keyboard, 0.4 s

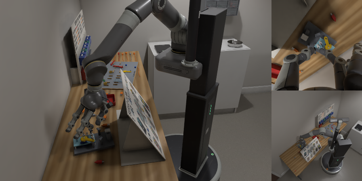R -211 635 823, -12 99 -3, -66 -11 -74, 14, tips 0 -20 175, 30 119 162, 0 18 178, -30 117 163. Base. Camera 1611, -2 50 87, 100 4 0

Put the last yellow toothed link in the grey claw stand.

> d12 f4 w96 e33 l2 index 0 2 -3 ring 0 1 -1
